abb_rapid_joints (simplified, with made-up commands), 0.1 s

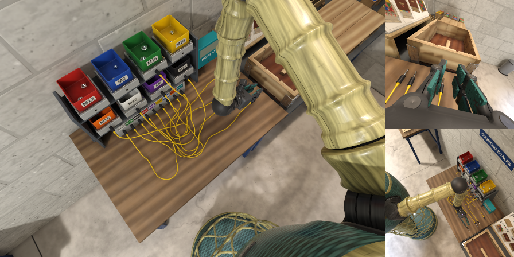R joints 110 18 -3 116 77 69 7, 507 -553 126, -11 -89 -44, -99 12 0, 25. Torso joints 774. Camera 306 33 984, 29 -28 -92, -72 -70 -2
MoveAbsJ [110.1,17.6,-2.9,116.4,77.0,68.7,7.0], v10, fine, tool0;
g_MoveTo 24.7;
Set_torso [773.9];

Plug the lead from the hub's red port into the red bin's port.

MoveAbsJ [106.0,17.5,-2.0,113.6,76.3,68.3,8.3], v300, fine, tool0;
